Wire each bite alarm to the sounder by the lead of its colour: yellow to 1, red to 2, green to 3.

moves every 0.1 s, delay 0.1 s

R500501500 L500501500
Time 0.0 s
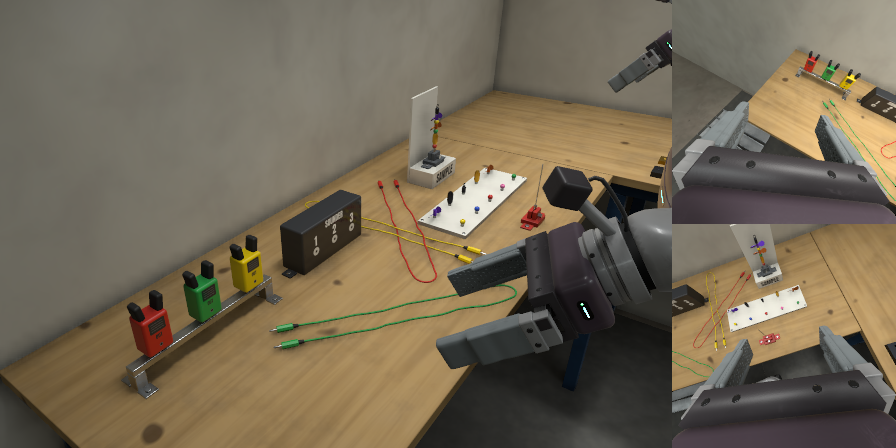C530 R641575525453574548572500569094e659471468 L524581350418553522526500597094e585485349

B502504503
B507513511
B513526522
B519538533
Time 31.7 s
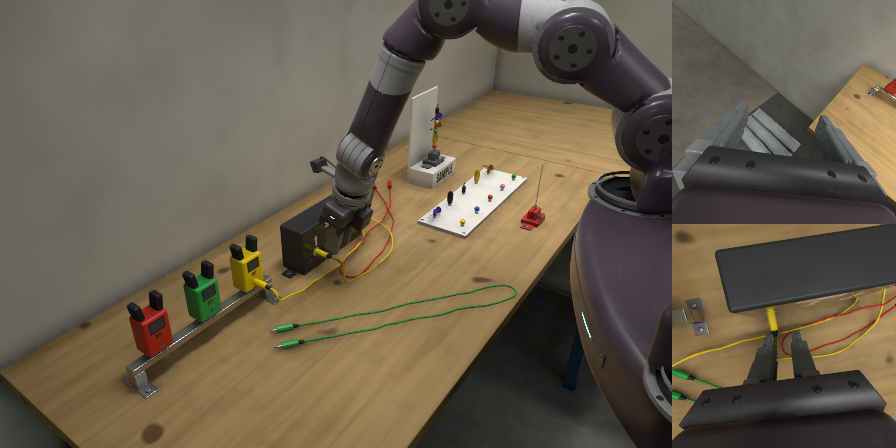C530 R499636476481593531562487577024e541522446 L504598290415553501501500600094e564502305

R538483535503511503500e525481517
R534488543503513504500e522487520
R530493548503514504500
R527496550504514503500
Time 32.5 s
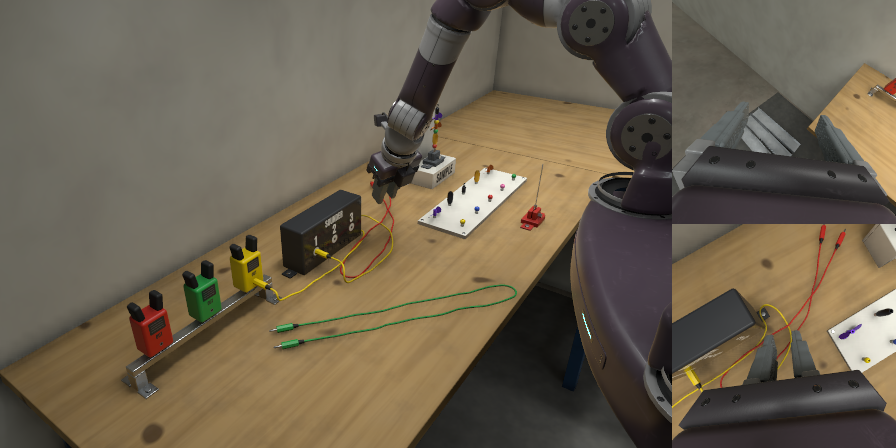C530 R522630514486588545587490548024e556520465 L504598290415553501501500600094e564502305

R516504554504513503500
R514506554504513504500
R512509554505514504500
R509511554505514504500
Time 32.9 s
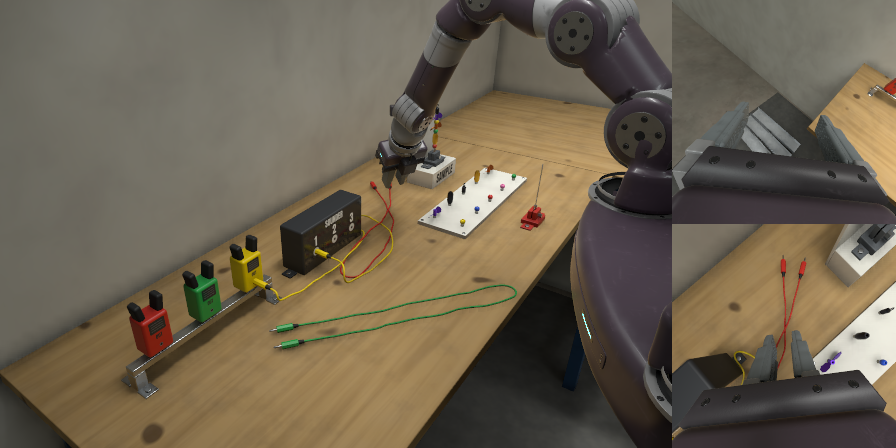C530 R528633537491585552595492529024e559528476 L504598290415553501501500600094e564502305

R505513553504514504500
R502515550504514504500
R498516541504513504500
R495515531505512504500
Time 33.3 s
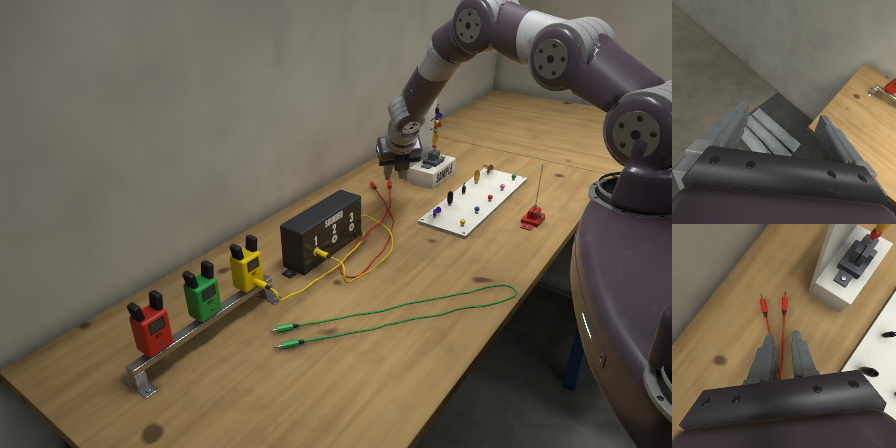C530 R529639557497582557599497510024e559542485 L504598290415553501501500600094e564502305

R494511520504510503500
R495507511503507502500
R497504505502504502500
hold
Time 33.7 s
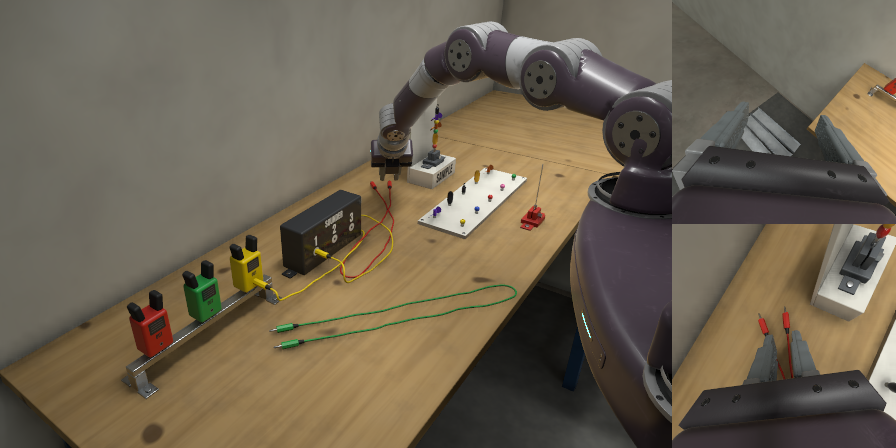C530 R527643563501580560600500498024e557551486 L504598290415553501501500600094e564502305

hold
hold
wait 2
R500500499
R500500498
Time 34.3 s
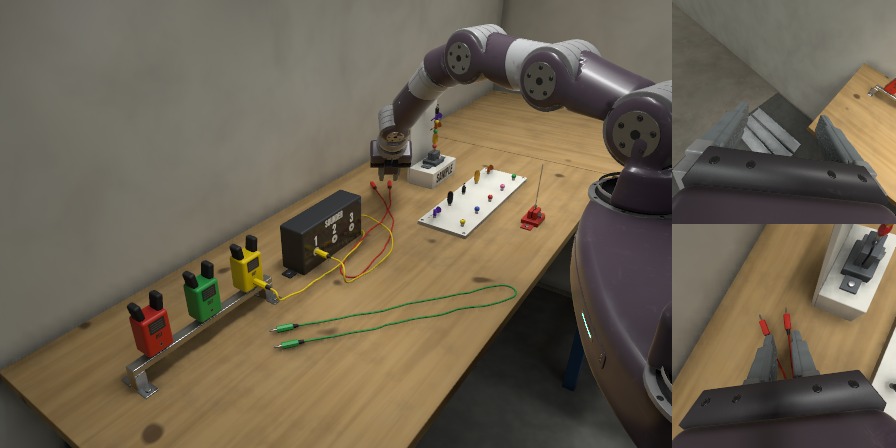C530 R527643563501580560600500498024e557552486 L504598290415553501501500600094e564502305

hold
hold
hold
R502502503
R503505508
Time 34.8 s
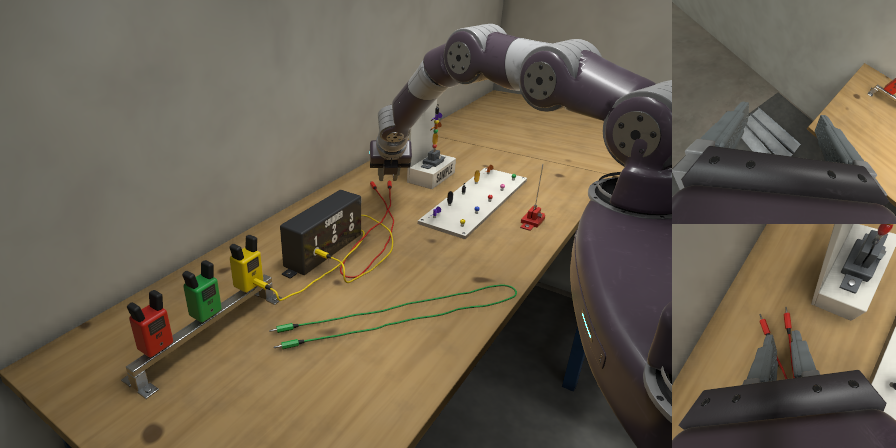C530 R527643564501580560600500498024e557552486 L504598290415553501501500600094e564502305

R503509512500501500500
R503511515
R504513516500501500500
R504514515501502500500
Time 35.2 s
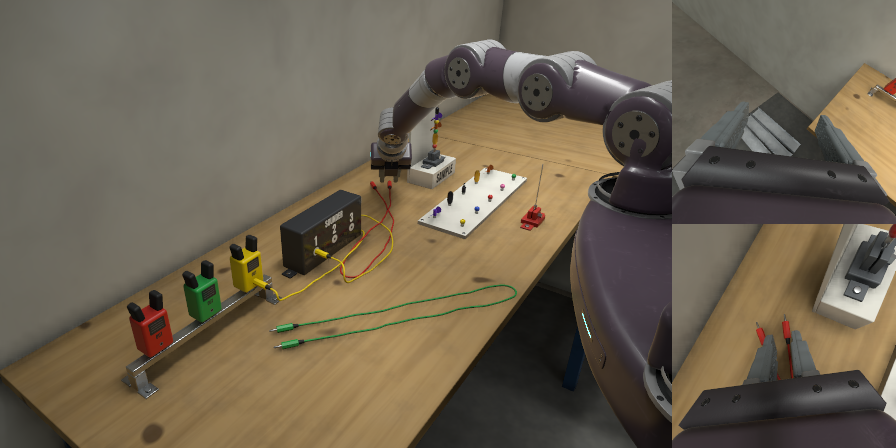C530 R528647570502580559600500497024e559561488 L504598290415553501501500600094e564502305

R503514511
R501513506501501500500
R501509503
R501506501
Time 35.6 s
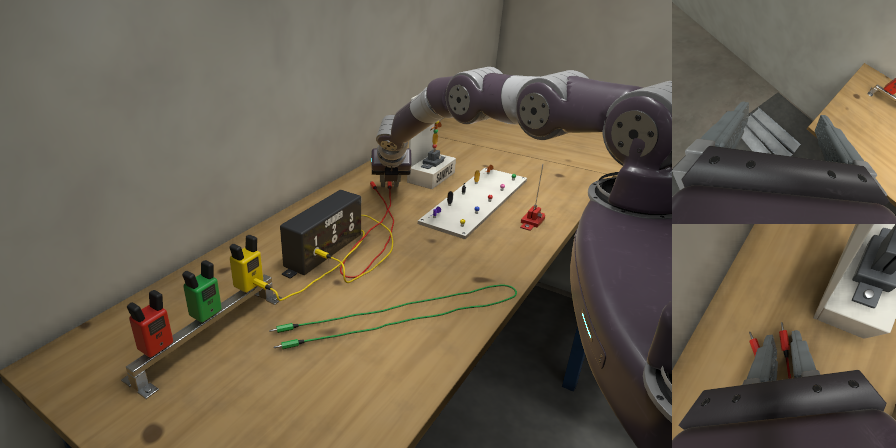C530 R529652573504580560600499495024e560572488 L504598290415553501501500600094e564502305

R501503500500501501500
hold
hold
R500501500500500500477
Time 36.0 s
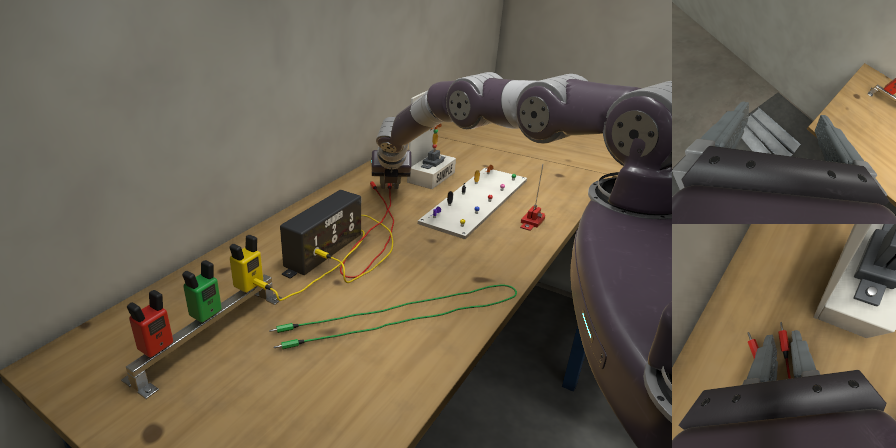C530 R529653573503580560600500494024e560572488 L504598290415553501501500600094e564502305

hold
hold
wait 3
R500496497
R498489493500499500500
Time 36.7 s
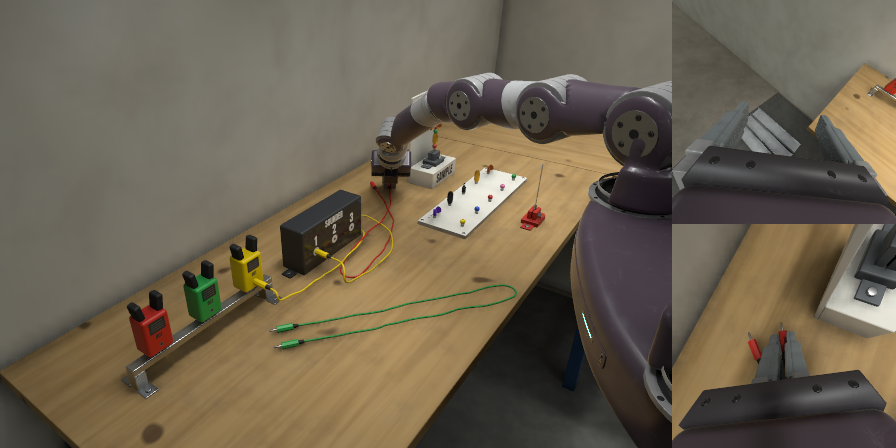C530 R529653573503580560600500494011e560571488 L504598290415553501501500600094e564502305

R495478486501497501500
R492472477500496501500
R488469467500495501500
R486469459500494501500
